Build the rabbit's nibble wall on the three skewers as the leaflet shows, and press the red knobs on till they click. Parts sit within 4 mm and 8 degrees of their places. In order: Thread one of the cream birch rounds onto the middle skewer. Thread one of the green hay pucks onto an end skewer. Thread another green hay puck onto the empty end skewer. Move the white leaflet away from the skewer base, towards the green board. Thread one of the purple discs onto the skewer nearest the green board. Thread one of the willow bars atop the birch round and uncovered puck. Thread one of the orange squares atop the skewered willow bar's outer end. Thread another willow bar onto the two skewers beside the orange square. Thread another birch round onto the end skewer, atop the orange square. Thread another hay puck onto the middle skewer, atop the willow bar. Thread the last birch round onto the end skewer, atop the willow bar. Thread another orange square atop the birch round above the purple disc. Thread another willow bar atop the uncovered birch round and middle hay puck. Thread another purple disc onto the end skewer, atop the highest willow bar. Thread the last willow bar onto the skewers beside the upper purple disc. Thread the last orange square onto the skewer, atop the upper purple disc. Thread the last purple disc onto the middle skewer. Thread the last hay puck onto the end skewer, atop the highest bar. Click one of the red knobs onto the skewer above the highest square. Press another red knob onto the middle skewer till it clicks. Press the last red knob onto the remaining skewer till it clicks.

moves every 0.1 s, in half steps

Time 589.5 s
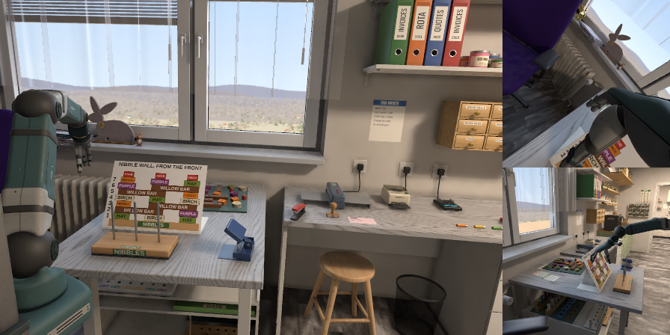C514 R338581569500600500475500597096t515488623i521606624m504606625e371517456

hold
R500496500
R500486500e500486500
R500470500e500468500
R500456500e500456500
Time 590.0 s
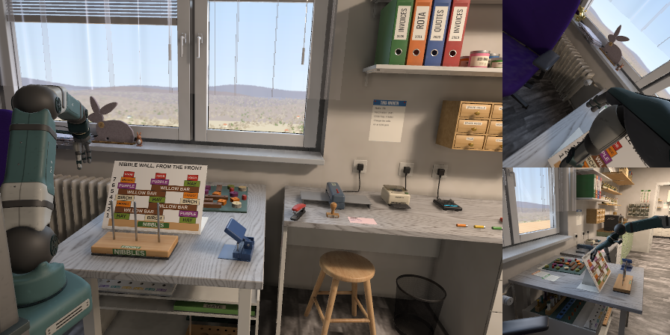C514 R338576569500600500475500597096t515488623i521606624m504606625e371514456

R502446499e502454499
R500446500e502456499
R500452500e500456500
R500456500e500456500
R500458500e500456500
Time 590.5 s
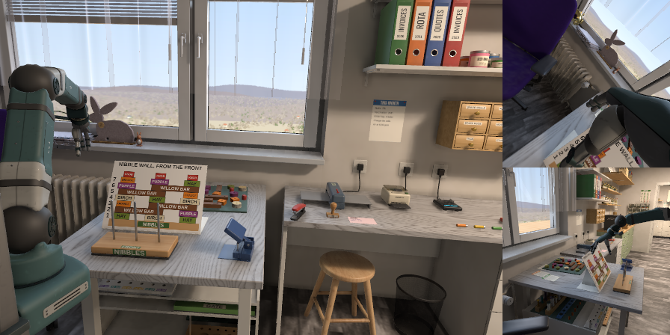C514 R338564569500600500475500597096t515488623i521606624m504606625e371503456

R500456500e500456500
R500456500e500456500
R500458500e500456500
R502458499e500456500
R502464499e500456500
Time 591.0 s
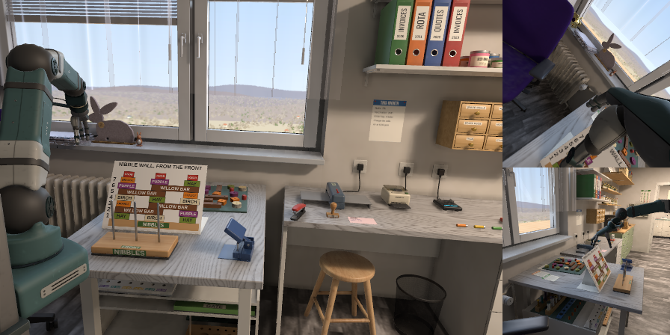C514 R338552568500600500475500597096t515488623i521606624m504606625e371491456

R500474500e499464503
hold
hold
hold
hold
hold
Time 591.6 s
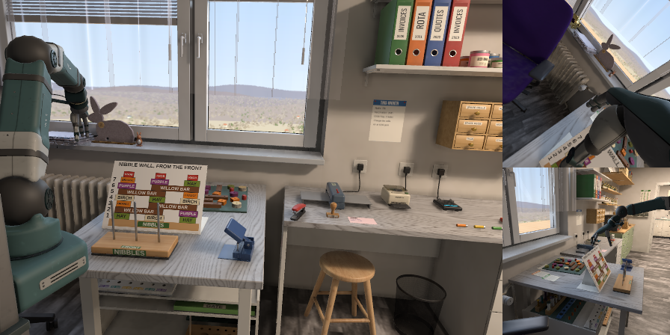C514 R338550569500600500475500597096t515488623i521606624m504606625e370487456

hold
hold
Ri501500500m501500500
Ri502500500m502500500
Ri502500500
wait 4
R491518497499502503500t500508501i500489501m500492500
R479540495500504507500t500511501i500485501m500488500
R464568490500506510500t500514501i501487500m500488500
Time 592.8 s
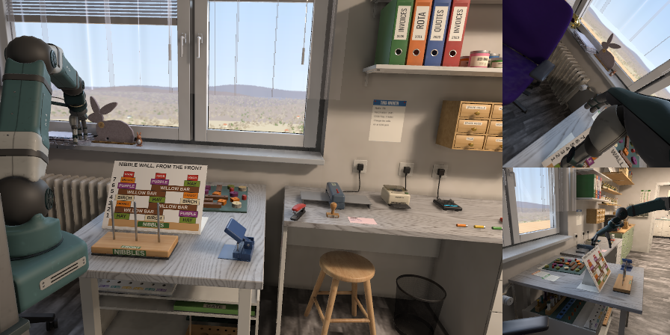C514 R336554568498600500477500597087t515495624i523595626m506599625e370487457

R456584484499508513500t500512500i501489500m500488500
R452592475498510516500t500511500i500495500m501489500
R453592469498510516500t500505500i500495500m501495500
R454590461498510516500t500501500i499500500
R458590456498510516500t500506500i500496500m500498500
